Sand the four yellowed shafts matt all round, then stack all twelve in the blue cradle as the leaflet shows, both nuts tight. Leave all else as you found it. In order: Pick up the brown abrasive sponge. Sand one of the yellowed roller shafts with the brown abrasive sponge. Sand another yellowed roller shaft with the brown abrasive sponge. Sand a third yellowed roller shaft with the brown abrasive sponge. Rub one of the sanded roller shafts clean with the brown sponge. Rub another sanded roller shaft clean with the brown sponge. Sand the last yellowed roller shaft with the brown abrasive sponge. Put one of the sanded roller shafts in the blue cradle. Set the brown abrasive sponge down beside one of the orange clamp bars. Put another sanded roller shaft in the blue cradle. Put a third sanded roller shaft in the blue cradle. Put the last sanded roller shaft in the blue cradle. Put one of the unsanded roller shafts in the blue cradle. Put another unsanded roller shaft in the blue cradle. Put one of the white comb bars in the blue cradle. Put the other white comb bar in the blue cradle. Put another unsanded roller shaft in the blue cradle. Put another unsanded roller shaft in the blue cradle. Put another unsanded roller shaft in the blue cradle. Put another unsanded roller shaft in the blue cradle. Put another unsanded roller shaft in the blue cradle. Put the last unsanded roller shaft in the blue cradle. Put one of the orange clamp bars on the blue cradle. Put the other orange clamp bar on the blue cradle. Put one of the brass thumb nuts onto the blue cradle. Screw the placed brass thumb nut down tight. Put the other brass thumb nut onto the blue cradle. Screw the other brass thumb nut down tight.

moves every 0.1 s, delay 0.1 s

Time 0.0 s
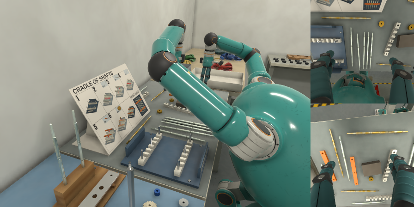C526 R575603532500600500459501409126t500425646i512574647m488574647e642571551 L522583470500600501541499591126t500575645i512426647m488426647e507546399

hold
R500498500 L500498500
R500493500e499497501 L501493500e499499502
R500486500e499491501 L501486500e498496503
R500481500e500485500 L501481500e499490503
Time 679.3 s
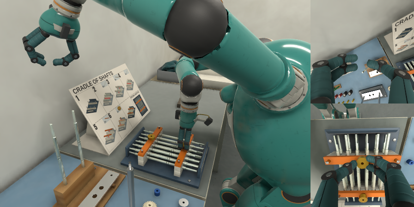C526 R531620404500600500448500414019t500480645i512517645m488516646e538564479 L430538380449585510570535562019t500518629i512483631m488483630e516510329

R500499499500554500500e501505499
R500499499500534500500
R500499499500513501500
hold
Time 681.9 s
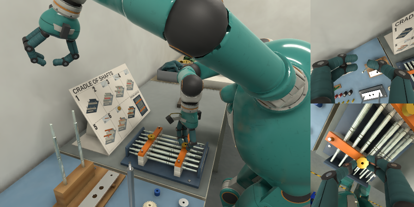C526 R532620404500600500463500593023t500479645i512519647m488518647e541574477 L430539380449585510570535562019t500518629i512483631m488483630e516510329

R499496500500455500500t500497499i500503499m500504499
R500498500500445500500t500495500i500505500m500507500
R500500500500441500500t500497501
R500500500501441499500i500504501m500504501
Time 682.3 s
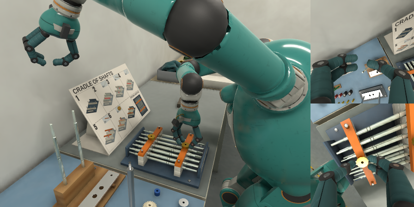C526 R532618404500600500412500547032t500474645i512523646m488523646e540569478 L430538380449585510570535562019t500518629i512483631m488483630e516510329

R499500500501441499500
R499500500500440499500
R500500500500440500500e498488502
R500500500500440500500
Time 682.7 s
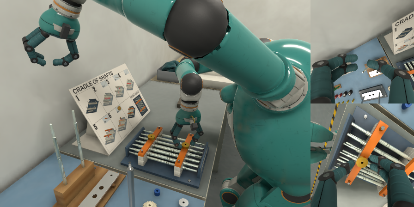C526 R531619404500600500408500461035t500473645i512526647m488526647e539565478 L430539380449585510570535562019t500518629i512483631m488483630e516510329

R500500500501440499500
R500500500501441499500
R500499500500441500500
R500499501500440500500
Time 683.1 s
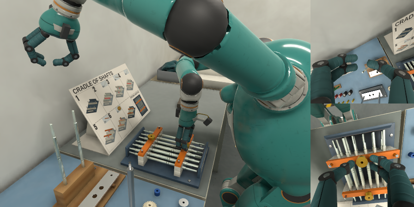C526 R532619404500600500462500408035t500473645i512526647m488526647e538562478 L430539380449585510570535562019t500518629i512483631m488483630e516510329

R500500501500440499500
R500501500501444499500
R499502499500465500500
R500503499500488500500t500504500i500495500m500496500
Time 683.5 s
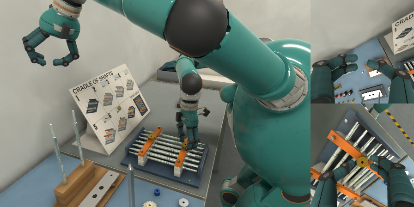C526 R532619404500600500552500415035t500473645i512526647m488526647e538560479 L430539380449585510570535562019t500518629i512483631m488483630e516510329

R500503501500498500500t500508500i500493500m500492500
Rt500509497i500493498m500493498
R500501500t500501500i500497500m500497500
R500501499500504500500m500495500
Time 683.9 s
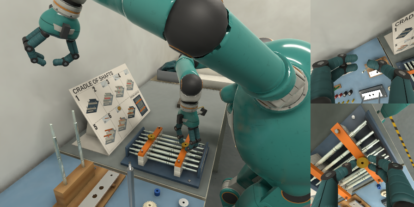C526 R531620404500600500556500417025t500479645i512520647m488520647e538560479 L430538380449585510570535562019t500518629i512483631m488483630e516510329

R500501499500520500500t500508498i500494499m500495499e500499499
R500500500500537500500t500522491i500485494m500485494
R500500500500545500500t500532484i500476490m500478490
R501500499500543501500t500531484i500477490m500478490
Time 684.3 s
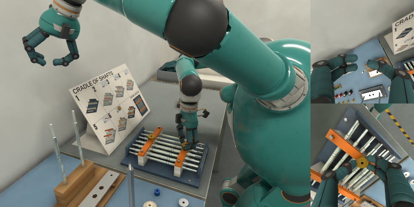C526 R531620404500600500530500405021t500480645i512518646m488517646e538560479 L430538380449585510570535562019t500518629i512483631m488483630e516510329

R501499499500527501500i500477490
R500499499499510500500
hold
Rm500479491
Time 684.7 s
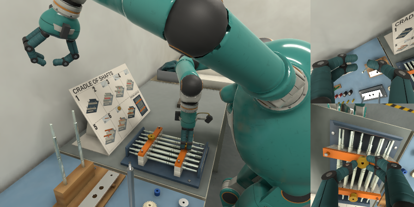C526 R531620404500600500489500401019t500481645i512517646m488516645e538562479 L430539380449585510570535562019t500518629i512483631m488483630e516510329

R500499499500503500500
R501499499500523500500
R501499499500546500500
R500499499499556501500e501504499
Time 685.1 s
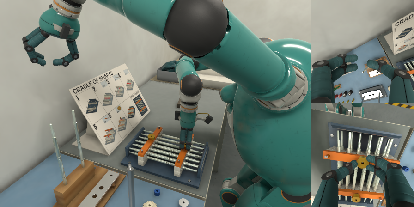C526 R531620404500600500466500406019t500481645i512517646m488516645e539564479 L430538380449585510570535562019t500518629i512483631m488483630e516510329

R500499498499554501500
R500499498500534500500t500529485i500479491m500480491
R500499498500513500500
hold
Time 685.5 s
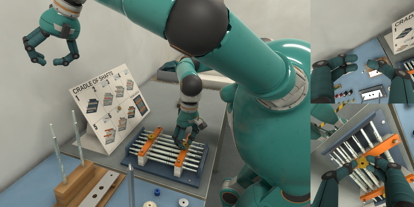C526 R532620404500600500418500442019t500481645i512517646m488516645e539565478 L430538380449585510570535562019t500518629i512483631m488483630e516510329

hold
R500499499499524500500
R500499499499549500500
R500499498500558501500
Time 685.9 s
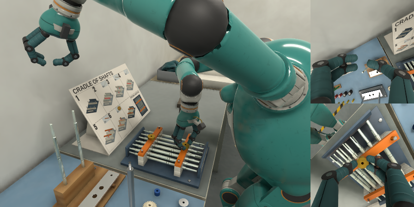C526 R532620404500600500406500465019t500481644i512517646m488517646e539567479 L430538380449585510570535562019t500518629i512483631m488483630e516510329

R499500499500555501500e501506498
R499500500500535500500m500477490
R499499502500514500500i500482492m500474489
hold
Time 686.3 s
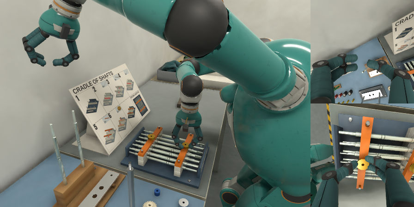C526 R532620403500600500404500527018t500482644i512514645m488520646e540569478 L430539379449585510570535562019t500518629i512483631m488483630e516510329

hold
R500499503501500500500t500522490i500488495m500479492
Rt500508497i500496498m500493498
Rt500499500i500501500m500501500
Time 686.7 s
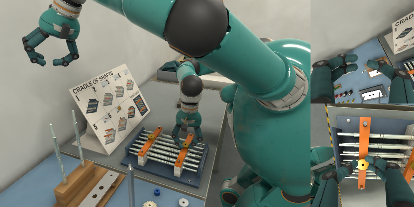C526 R532620403500600500404500528018t500481644i512514645m488520646e540569478 L430538379449585510570535562019t500518629i512483631m488483630e516510329

R500498503500497500500t500498500i500502500m500502500
R500497503500484500500t500497500i500503500m500503500
R500496503501470500500t500497500i500503500m500504500
R499497502501457500500t500495500i500508500
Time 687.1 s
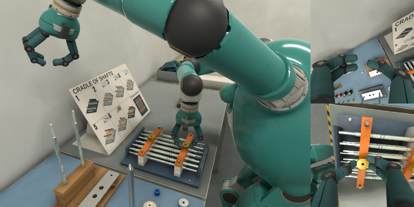C526 R532619403500600500401500512025t500478645i512518646m488523646e539568478 L430538380449585510570535562019t500518629i512483631m488483630e516510329

R499499501500452499500t500494500i500509500
R500501500500468499500t500497501i500507501
R500503500500488500500t500503501i500497501m500496500
Rt500503501i500497501m500495500
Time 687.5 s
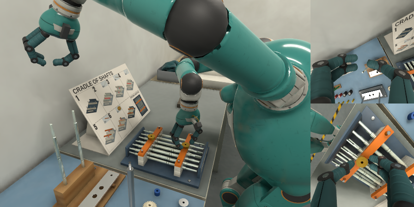C526 R531619404500600500408500460036t500473645i512526646m488525647e539566478 L430539380449585510570535562019t500518629i512483631m488483630e516510329

R500502500t500505500i500495500m500495500
Rt500505500i500495500m500495500
R500501500500502500500t500505500i500495500m500495500
R500501500500508500500t500500499i500495500m500495500
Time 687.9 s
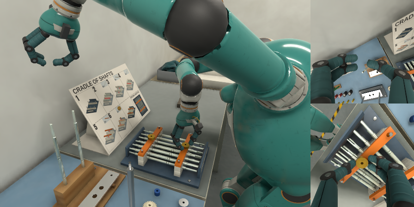C526 R531620404500600500409500459027t500477646i512521647m488520647e539566478 L430539380449585510570535562019t500518629i512483631m488483630e516510329

R500501500500515500500t500499500i500495500m500498500
R500500500500519500500t500514495i500491497m500491497
R500500500500520500500t500527489i500483493m500483493
R500500500500520500500t500535482i500476488m500475488
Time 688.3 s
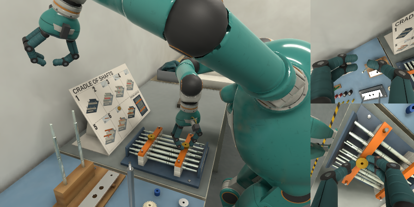C526 R531620404500600500403500478023t500478645i512517647m488518647e539567478 L430539380449585510570535562019t500518629i512483631m488483630e516510329

R500500500500520500500e500500499
R499500500500520500500m500474488
R499500500500519500500
R499499500500513501500
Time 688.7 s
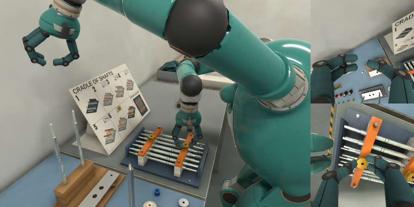C526 R532620404500600500400500506019t500480645i512516646m488517646e539568478 L430538380449585510570535562019t500518629i512483631m488483630e516510329

hold
Ri500480491m500472487
hold
Rt500525489i500485494m500478491
Rt500509497i500495498m500492498
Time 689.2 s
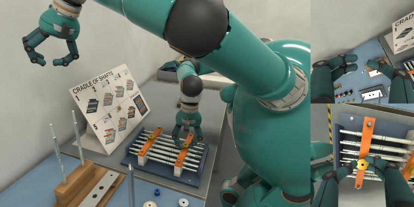C526 R531620403500600500402500518020t500480645i512514646m488519647e540569478 L430538380449585510570535562019t500518629i512483631m488483630e516510329

Rt500499500i500501500m500501500
R500500503t500498500i500502500m500502500
Rt500497500i500503500m500503500
Rt500497500i500504500m500504500
R500500501t500494500i500510500m500506500
Rt500493500i500511500
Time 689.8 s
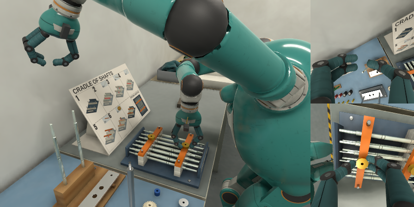C526 R531620404500600500402500518028t500476645i512519646m488522647e540569478 L430539380449585510570535562019t500518629i512483631m488483630e516510329

Rt500497500i500508500
Ri500503500
hold
Rt500501500
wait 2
Rt500504500i500496500m500496499
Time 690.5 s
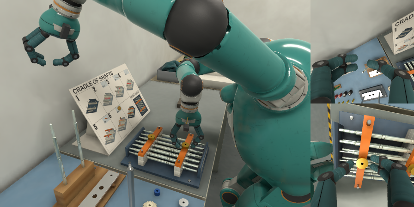C526 R531620404500600500402500518038t500472645i512527646m488527647e540569478 L430539380449585510570535562019t500518629i512483631m488483630e516510329

hold
Rt500501500i500499500m500499500
R499499500t500506498i500496499m500495499
Rt500501500i500498500m500499500
R500500500t500506499i500496500m500496499
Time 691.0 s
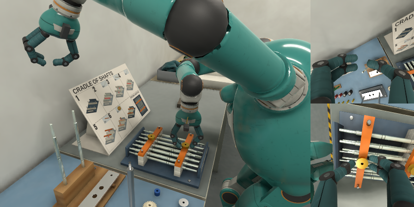C526 R531620404500600500402500518030t500476645i512523646m488523646e540569478 L430538380449585510570535562019t500518629i512483631m488483630e516510329

Rt500511497i500493498m500493498
Rt500521492i500486495m500486495
Rt500529485i500479491m500479491
Rt500529485m500479491
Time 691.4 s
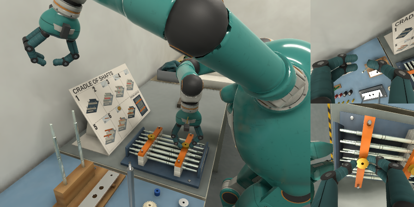C526 R532620404500600500402500518021t500480644i512518644m488519645e540569478 L430538380449585510570535562019t500518629i512483631m488483630e516510329

Rt500530485i500480493m500477491
Ri500481493
hold
Rm500476491
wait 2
R498499501500505500500
R498499501500510500500
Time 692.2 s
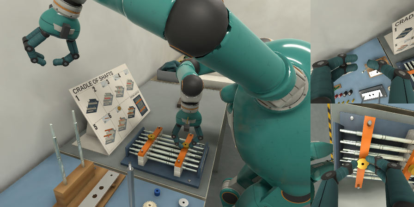C526 R532620403500600500402500519019t500481644i512516645m488518646e540569478 L430538380449585510570535562019t500518629i512483631m488483630e516510329

R499500501500513500500
R499500502500513500500
R499500502500513500500
R499500502500514500500
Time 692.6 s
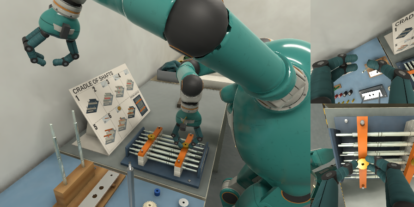C526 R532620403500600500407500536019t500481644i512515645m488519646e540570478 L430538379449585510570535562019t500518629i512483631m488483630e516510329

R499500503500514500500i500483493m500476489
R500500503500513500500
R500500503500509500500
hold
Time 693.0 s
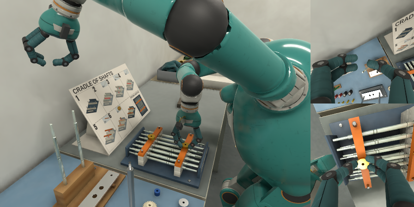C526 R531620403500600500414500551019t500481644i512516645m488519646e540571478 L430539380449585510570535562019t500518629i512483631m488483630e516510329

hold
R499500502501506500500
R499500502501511500500
R499500502500512500500
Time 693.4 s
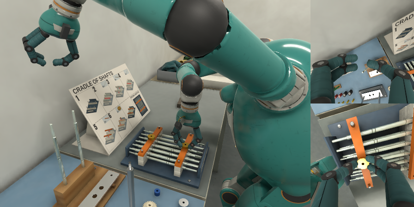C526 R531620403500600500418500558019t500481644i512516645m488519646e540572477 L430539380449585510570535562019t500518629i512483631m488483630e516510329

R500500503500512500500
R501500503501512500500t500528485i500484493m500474488
R501501503501511500500
R501501504501508499500
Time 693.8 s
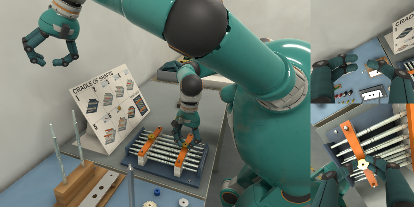C526 R531619403500600499428500570017t500482643i512514645m488520646e541573477 L430539379449585510570535562019t500518629i512483631m488483630e516510329

Re499498503
hold
R502501504501501500500t500526487m500472487
Rt500520491i500489495m500478491
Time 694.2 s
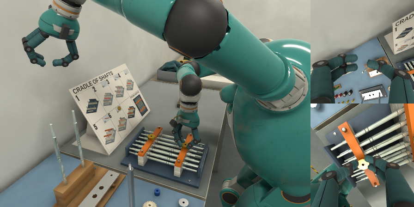C526 R531619403500600499431500572010t500488641i512512644m488519646e540572477 L430539379449585510570535562019t500518629i512483631m488483630e516510329

Rt500502500i500498499m500493498
Rt500494502i500502501m500502501
Rt500493502i500504501m500504501
R503504503t500492502i500506501m500505500
Rt500491502i500507501m500505500
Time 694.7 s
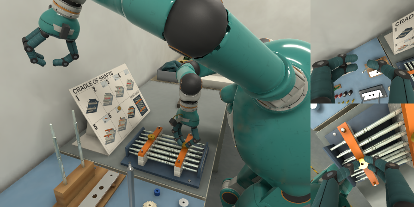C526 R531619403500600499431500573015t500485641i512513644m488521647e540572477 L430539380449585510570535562019t500518629i512483631m488483630e516510329

Rt500486504i500512502m500505500
Rt500482504i500510501m500504500
Rt500479505i500508501
Rt500477505
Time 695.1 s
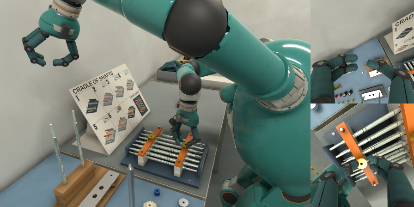C526 R530619404500600500431500573025t500483641i512523646m488526646e540572478 L430539380449585510570535562019t500518629i512483631m488483630e516510329

Rt500491502i500502500
Rt500503500
Rt500508499i500501500
hold
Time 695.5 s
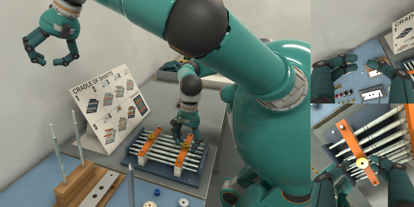C526 R531620404500600500431500572045t500465646i512527646m488527646e540572478 L430538380449585510570535562019t500518629i512483631m488483630e516510329

hold
R500496500t500499500i500503500m500503500
R500490500e497487502
R500482500e495477502
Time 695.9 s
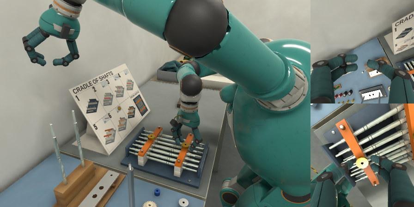C526 R531618404500600500431500572042t500470645i512528646m488528646e540570478 L430538380449585510570535562019t500518629i512483631m488483630e516510329

R502474499t500496500i500505500m500505500e495474500
R509466496t500488500i500513500m500512500e495467498
R516460493499500500500t500480500i500520500m500520500e495464495
R520458490t500479500i500521500m500521500e497459493
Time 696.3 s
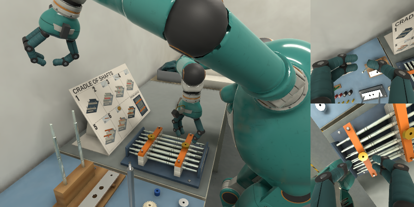C526 R534606403500600500431500572057t500462645i512536646m488536647e538556477 L430538380449585510570535562019t500518629i512483631m488483630e516510329

R522461490e499464490
R517470492t500493500e501475491
R511483495i500503500e501483495
R505492498e501488498
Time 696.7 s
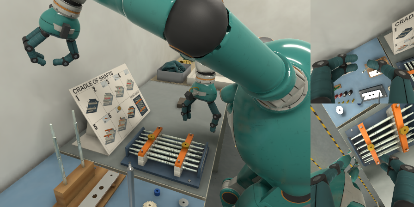C526 R542592400500600500431500572091t500445645i512553646m488554647e538543473 L430538380449585510570535562019t500518629i512483631m488483630e516510329

R501498500
hold
hold
hold
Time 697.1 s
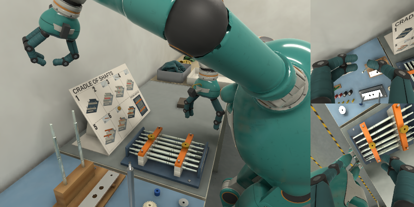C526 R543590399500600500431500572092t500445646i512554646m488554647e538542473 L430538380449585510570535562019t500518629i512483631m488483630e516510329

hold
hold
hold
hold
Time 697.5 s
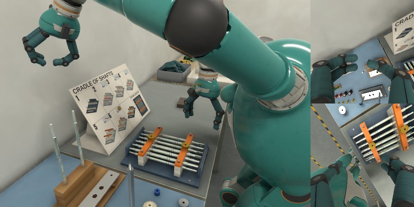C526 R543590399500600500431500572092t500445646i512554646m488554647e538542473 L430538380449585510570535562019t500518629i512483631m488483630e516510329

hold
hold
hold
hold
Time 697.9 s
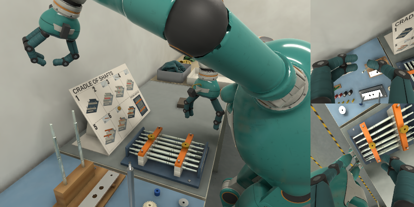C526 R543590399500600500431500572092t500445646i512554646m488554647e538542473 L430538380449585510570535562019t500518629i512483631m488483630e516510329

done
